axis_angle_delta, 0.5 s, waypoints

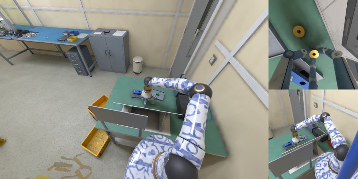R 532 163 32, 0 0 -100, -50 87 0, 23, tips 0 -17 145, 17 12 146, -18 8 146. Base. Head 11 49. Camera 17 167 766, 65 13 -75, 20 -98 0

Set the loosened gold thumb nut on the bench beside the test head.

position: 0.0 0.0 -1.4; rotation: 0.33 -0.25 0.91 0.2; gripper: 0.8; thumb: -0.1 1.0 -0.4; index: -1.9 -0.9 -1.0; middle: 1.9 -0.6 -0.9
base: 0.0 0.0 0.0
